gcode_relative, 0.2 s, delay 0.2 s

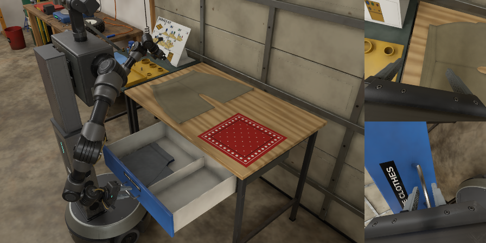R -35 -458 44, 88 2 -47, -47 -1 -88, 32. L 657 193 311, 57 -1 -82, -2 -100 0, 110. Base. Camera -483 -1535 1226, 49 66 -56, 79 -61 -3

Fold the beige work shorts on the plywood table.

T1 G91 G1 X-4.5 Y-0.1 Z1.8 A0.0 B0.0 C0.0 S35.7
